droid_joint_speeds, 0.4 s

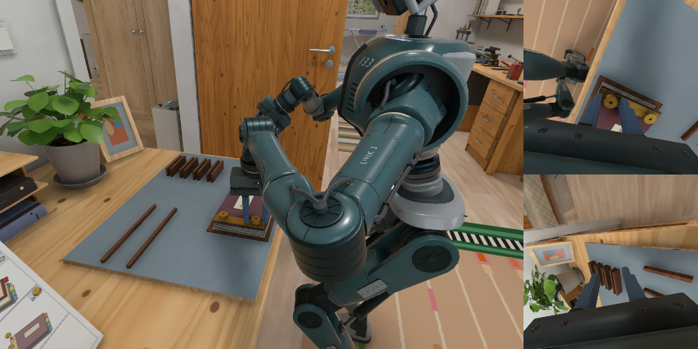R joints 39 35 -55 137 17 -99 -30, 426 -110 898, 70 9 -71, -70 -10 -70, 40. L joints 47 66 -60 134 -108 94 167, 315 247 831, 0 0 -100, 97 25 0, 31. Torso joints 336. Base. Camera 172 791 1255, 21 -85 -48, -97 -25 3

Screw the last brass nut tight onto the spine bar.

[0.00, 0.00, 0.00, 0.00, 0.00, 0.00, 0.00, 0.64, 0.00, 0.00, 0.00, 0.00, -0.01, 0.00, 0.02, 1.00, 0.000, 0.000, 0.000, 0.000]
